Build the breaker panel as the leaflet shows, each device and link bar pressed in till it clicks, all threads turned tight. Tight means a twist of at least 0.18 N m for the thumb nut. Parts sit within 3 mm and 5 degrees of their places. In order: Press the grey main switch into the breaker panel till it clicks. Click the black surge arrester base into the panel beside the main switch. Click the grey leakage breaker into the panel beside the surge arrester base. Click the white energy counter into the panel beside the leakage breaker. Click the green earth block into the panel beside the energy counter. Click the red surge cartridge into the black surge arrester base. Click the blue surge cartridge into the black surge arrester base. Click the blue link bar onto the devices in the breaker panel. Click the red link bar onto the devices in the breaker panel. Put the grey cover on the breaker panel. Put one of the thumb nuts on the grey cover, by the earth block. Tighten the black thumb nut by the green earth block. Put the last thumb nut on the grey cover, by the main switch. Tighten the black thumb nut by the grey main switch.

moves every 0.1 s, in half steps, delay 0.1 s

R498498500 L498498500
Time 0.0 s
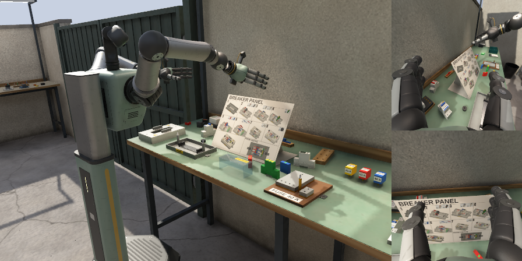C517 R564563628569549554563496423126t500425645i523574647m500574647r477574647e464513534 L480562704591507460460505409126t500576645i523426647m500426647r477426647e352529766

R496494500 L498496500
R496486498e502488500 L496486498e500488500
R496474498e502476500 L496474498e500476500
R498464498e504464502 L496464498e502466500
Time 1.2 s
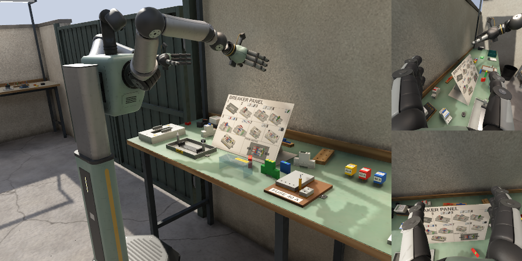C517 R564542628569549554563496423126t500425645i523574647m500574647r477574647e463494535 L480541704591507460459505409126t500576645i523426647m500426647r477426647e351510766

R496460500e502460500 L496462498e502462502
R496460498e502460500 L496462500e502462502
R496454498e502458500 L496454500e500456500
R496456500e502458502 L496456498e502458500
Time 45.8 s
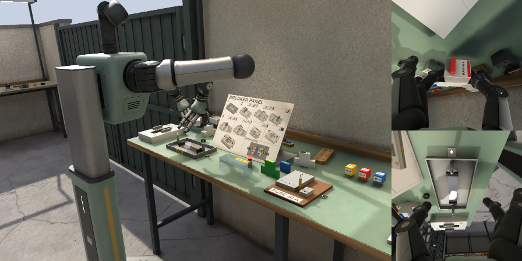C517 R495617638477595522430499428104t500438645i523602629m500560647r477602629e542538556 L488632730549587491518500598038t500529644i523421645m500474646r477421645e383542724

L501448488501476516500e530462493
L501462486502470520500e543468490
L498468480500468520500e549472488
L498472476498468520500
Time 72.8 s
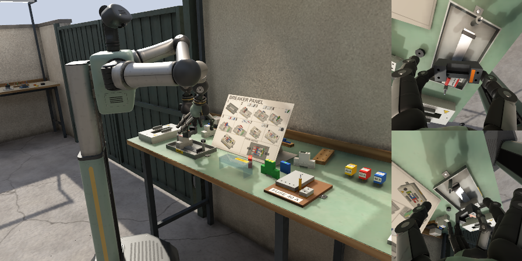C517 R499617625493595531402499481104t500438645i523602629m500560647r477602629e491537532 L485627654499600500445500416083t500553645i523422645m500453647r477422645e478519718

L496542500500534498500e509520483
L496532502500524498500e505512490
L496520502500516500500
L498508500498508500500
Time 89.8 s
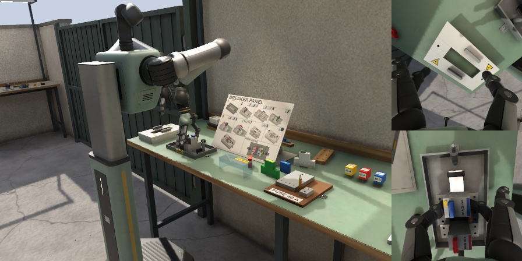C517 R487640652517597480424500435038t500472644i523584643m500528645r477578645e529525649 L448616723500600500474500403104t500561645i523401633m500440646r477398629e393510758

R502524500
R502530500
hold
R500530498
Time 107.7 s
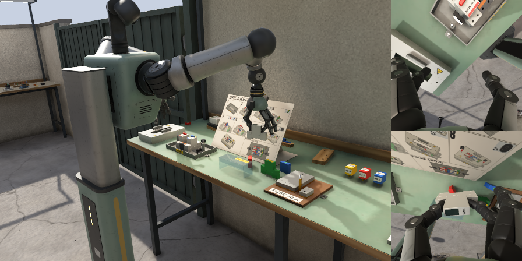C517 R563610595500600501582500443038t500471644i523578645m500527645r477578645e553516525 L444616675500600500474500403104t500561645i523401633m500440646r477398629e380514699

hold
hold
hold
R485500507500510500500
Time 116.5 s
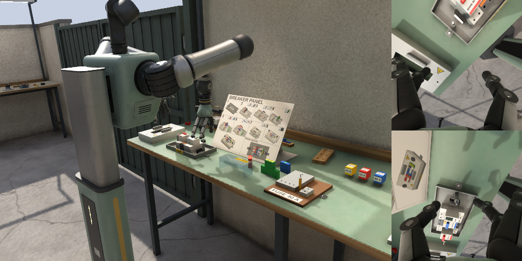C517 R509623628500600501452501412066t500458645i523602629m500541647r477602630e545521571 L443616676500600500474500403104t500561645i523401633m500440646r477398629e380514699

R568498424500464500500
R570500424500462500500e524492412
R570500424500462500500e517492414
R566500426500464500500e513496415
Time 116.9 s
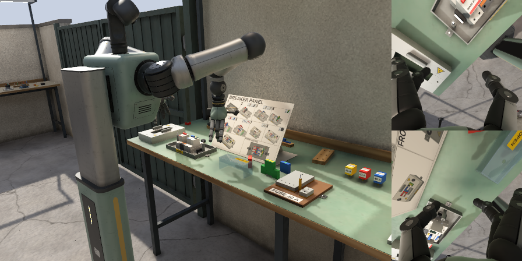C517 R524623612499600501478501402066t500458645i523602629m500541647r477602629e552519551 L443616676500600500474500403104t500561645i523401633m500440646r477398629e380514699

R568498426498464500500
R568498428498464498500
R566500428500462498500
R566498426500462500500
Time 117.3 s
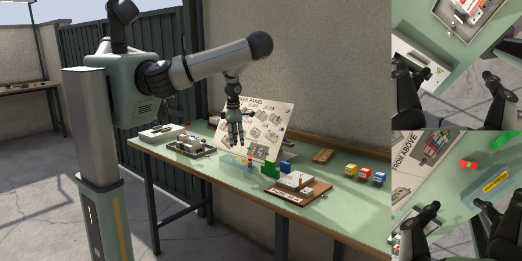C517 R538623599499600500502500400066t500458645i523602629m500541647r477602629e554519532 L443616676500600500474500403104t500561645i523401633m500440646r477398629e380514699

R566498426500464500500
R568500428500464500500
R568500428500462498500e490528429
R566498428498462498500e488524437
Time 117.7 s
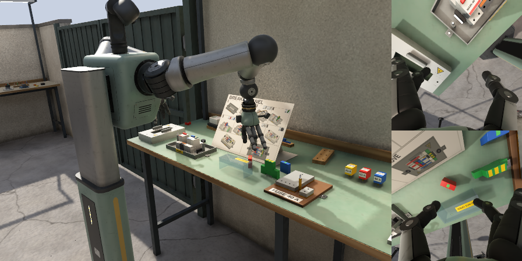C517 R555623581499600501533501405066t500458645i523602629m500541647r477602629e553522513 L443616676500600500474500403104t500561645i523401633m500440646r477398629e380514699

R562502428498464500500e487520447
R557504437500468500500e486512459
R537512459500476498500
R516516480500484498500
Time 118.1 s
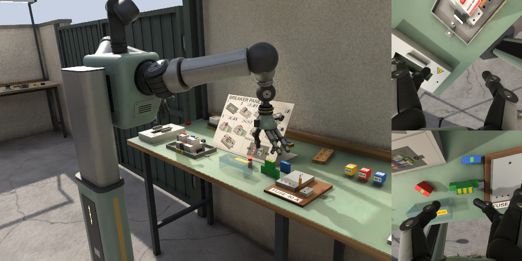C517 R569624566499600500556501417066t500458645i523602629m500541647r477602629e550527500 L443616676500600500474500403104t500561645i523401633m500440646r477398629e380514699

R505510493
hold
hold
R496498498
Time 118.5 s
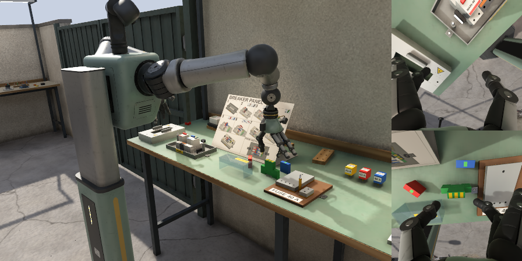C517 R572627564500600500562500422066t500458645i523603629m500541647r477602629e550528499 L443616676500600500474500403104t500561645i523401633m500440646r477398629e380514699

hold
hold
hold
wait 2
R494498503
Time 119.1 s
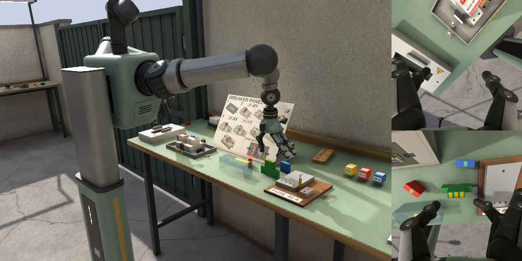C517 R572627564500600500562500421066t500458645i523603629m500541647r477602629e550528499 L443616676500600500474500403104t500561645i523401633m500440646r477398629e380514699

R494498505
hold
hold
hold
R500520500
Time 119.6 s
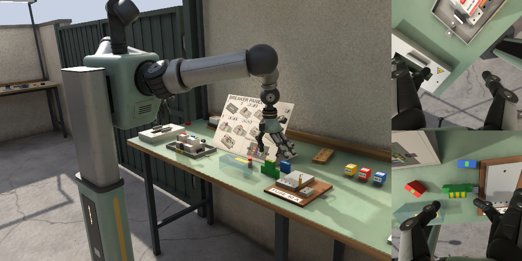C517 R571627564500600500562500421066t500458645i523603629m500541647r477602629e550528499 L443616676500600500474500403104t500561645i523401633m500440646r477398629e380514699

R500542504500502500500t500502500m500498500e509522513
R502550504500504500500t500501500e511534515
R500548502t500510499i500498501m500486498r500498502e509532511
R498540498t500501500i500500499m500499500r500500499e505524510
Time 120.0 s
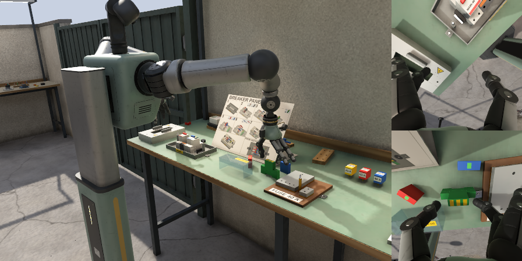C517 R572635565500600500560500420063t500459645i523602629m500540647r477602629e551532501 L443616676500600500474500403104t500561645i523401633m500440646r477398629e380514699

R498528498t500505500i500500499m500493500r500499500e505518512
R498512500t500499501i500502499m500504501r500501499e502512504
Rt500499500i500501500
Rr500503498
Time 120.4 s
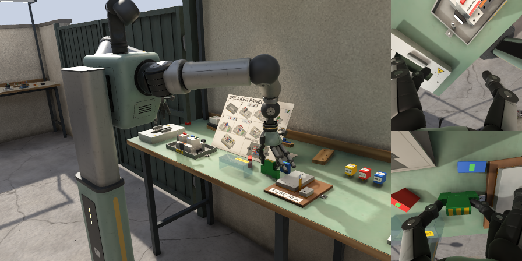C517 R572641565500600500560500420054t500462645i523603629m500534646r477599632e552536502 L443616676500600500474500403104t500561645i523401633m500440646r477398629e380514699

R498498498t500502500m500498500r500503497
R498500498t500506500m500493500
Rt500509500m500489500
Rt500511500m500489500
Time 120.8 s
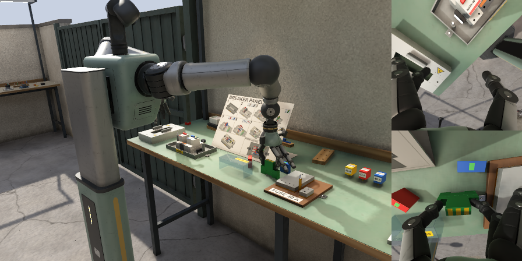C517 R572641565500600500560500420052t500464645i523602629m500533647r477602629e552536502 L443616676500600500474500403104t500561645i523401633m500440646r477398629e380515699

Rt500509498i500499501m500487497r500498502
Rt500522493i500497503m500469488r500495505
Rt500533486i500494505m500453474r500494505
Rt500535484i500492506m500451471r500494505
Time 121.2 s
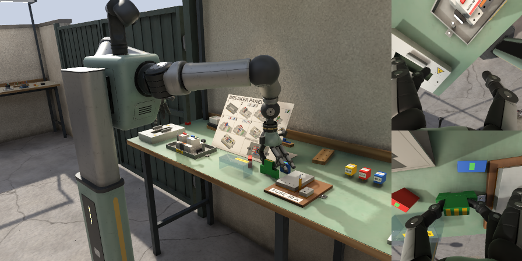C517 R572641565500600500560500420039t500470645i523601631m500527646r477600631e552536502 L443616676500600500474500403104t500561645i523401633m500440646r477398629e380515699

Rt500536484i500493505m500450470r500494505
R498498500i500494505m500450471r500494505
Rt500534485i500493504r500493505
Ri500493504m500451471
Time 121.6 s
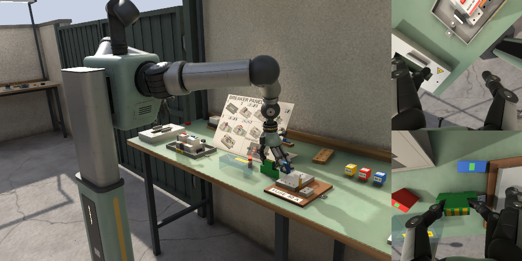C517 R572641565500600500560500420038t500471644i523593637m500527646r477595636e552536502 L443616676500600500474500403104t500561645i523401633m500440646r477398629e380515699

Ri500493504m500451472
Ri500493504r500497502
Ri500493504r500496502
R498494498
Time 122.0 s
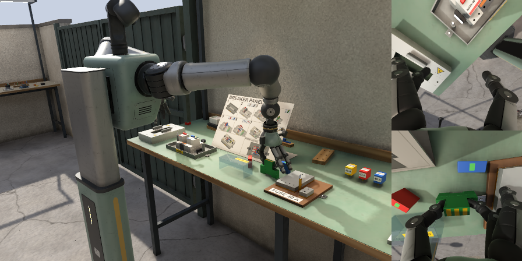C517 R572641565500600500560500420038t500471644i523584642m500527646r477588640e552536502 L443616676500600500474500403104t500561645i523401633m500440646r477398629e380515699

R498470498i500495502
R496442500500502500500t500533486r500496502
R493416507500506500500
R487406511498514500500r500496502
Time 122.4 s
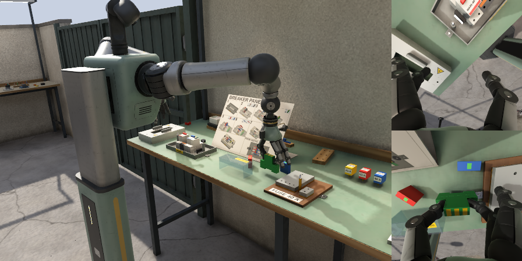C517 R572635565500600501560501420038t500471644i523579645m500527646r477585642e551535500 L444616676500600500474500403104t500561645i523401633m500440646r477398629e380515699

R469418531498524500500
R446440553500532500500r500497501e509468537
R432468568500536500500e515470555
R426488575500538500500r500497501e514460573
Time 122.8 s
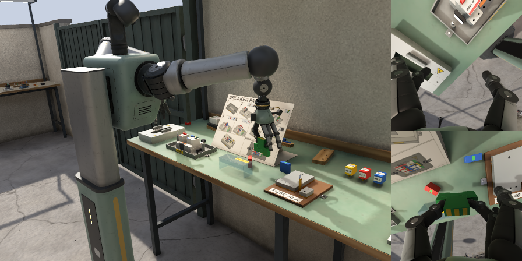C517 R563618573500600500543500410038t500471644i523578645m500527646r477580644e551529502 L443616676500600500474500403104t500561645i523401633m500440646r477398629e380515699

R424498575500538500500e513466583
R426496573500538500500e511478585
R424498573500538500500
R424498575502538500500
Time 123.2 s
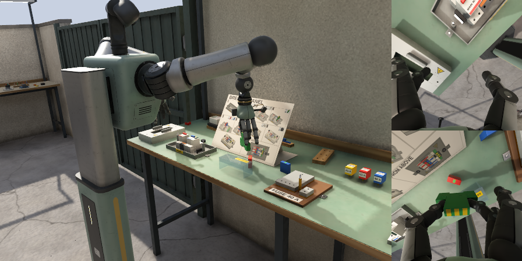C517 R547617590500600500516500401038t500471644i523578645m500527646r477578645e554522519 L443616676500600500474500403104t500561645i523401633m500440646r477398629e380515699

R424498573502538500500e500488592
R424498575500538500500e491472601
R426498573500538500500e485474600
R424498573502538500500e480490598
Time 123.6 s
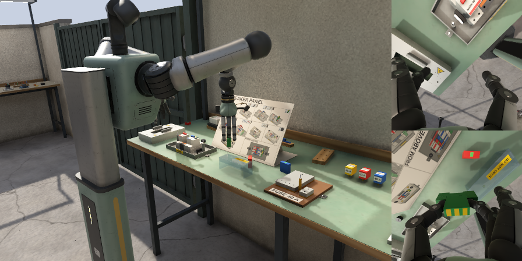C517 R533617604500600500491500400038t500471644i523578645m500527646r477578645e554518539 L443616676500600500474500403104t500561645i523401633m500440646r477398629e380515699

R424498573502538500500e478500596
R426498575500538502500e472504597
R426498573500538502500
R426500573502538500500
